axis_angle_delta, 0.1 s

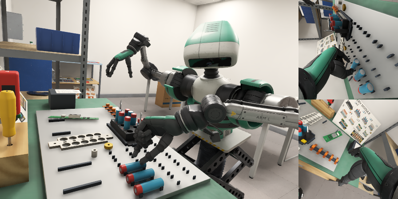R 421 -308 185, 0 0 -100, 100 0 0, 96, tips 15 -12 123, 21 106 124, 4 106 125, -13 107 122, -28 104 102. L 578 212 49, 69 4 -73, -1 100 4, 12, tips 15 -28 124, 15 -66 126, 7 -43 74, -10 -40 66, -22 -40 59. Base. Camera 821 587 313, -54 -81 -24, -84 52 13

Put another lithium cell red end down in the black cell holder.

right position: 0.0 0.0 0.0; thumb: 0.0 0.0 0.0
left position: 0.0 0.0 -0.4; rotation: 0.50 0.51 -0.70 0.7; gripper: 1.3; thumb: 0.0 0.0 0.0; index: 0.0 0.0 0.0; middle: 0.0 0.0 0.0; little: 0.1 0.0 0.0
base: 0.0 0.0 0.0
